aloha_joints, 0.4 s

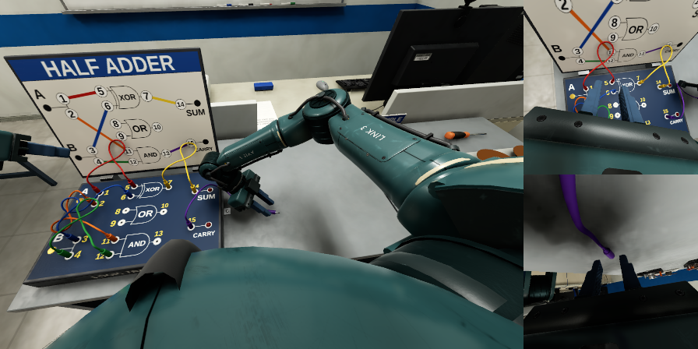R joints 80 12 -117 78 -82 105 -164, 366 -159 31, -44 -58 -69, 79 -61 0, 30. L joints 88 67 -82 105 88 -58 4, 546 270 260, 52 -35 -78, -56 -83 -1, 30. Torso joints 414. Base. Head -22 50. Camera 101 -29 537, 60 -24 -77, -38 -93 0
[1.542, 1.172, -1.431, 1.826, 1.536, -1.007, 0.068, 0.27, 1.394, 0.205, -2.040, 1.365, -1.427, 1.830, -2.866, 0.27, 0.414, 0.000, 0.000, 0.000, -0.389, 0.872]

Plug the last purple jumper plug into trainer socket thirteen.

[1.542, 1.170, -1.431, 1.823, 1.536, -1.007, 0.067, 0.27, 1.358, 0.200, -2.054, 1.328, -1.448, 1.804, -2.878, 0.27, 0.414, 0.000, 0.000, 0.000, -0.389, 0.872]
